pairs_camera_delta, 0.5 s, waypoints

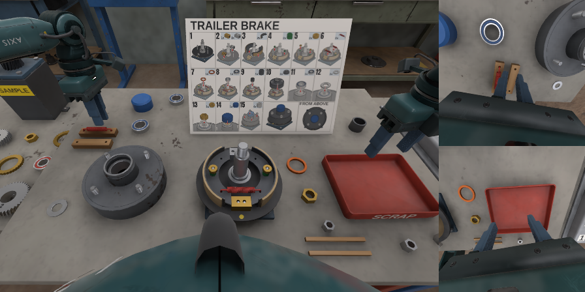R 342 4 430, 1 67 74, 98 -15 12, 65. L -311 -73 559, 2 78 62, 0 62 -78, 18. Base. Camera 452, 0 -66 -75

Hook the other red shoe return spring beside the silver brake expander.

R: position x=+0 y=+0 z=+0 rotation rx=-0.1 ry=+0.2 rz=-0.2 | L: position x=-44 y=-9 z=+33 rotation rx=-1.0 ry=-0.4 rz=+0.3 | base forward=+0 left=+0 turn_left=+0.0
